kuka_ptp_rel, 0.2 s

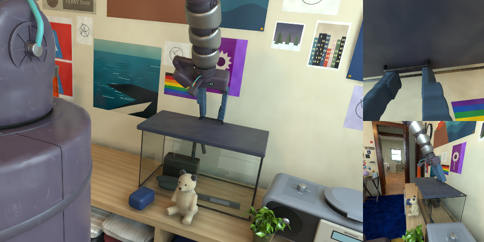R joints -5 19 16 20 -14 5 -18, 742 -108 270, 48 2 -88, -6 100 0, 45. Torso joints 370. Camera -211 -338 557, 90 30 -31, 34 -93 10

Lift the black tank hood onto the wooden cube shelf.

PTP_REL {A1 0.96, A2 -0.62, A3 -1.16, A4 0.00, A5 -0.34, A6 0.80, A7 1.72}
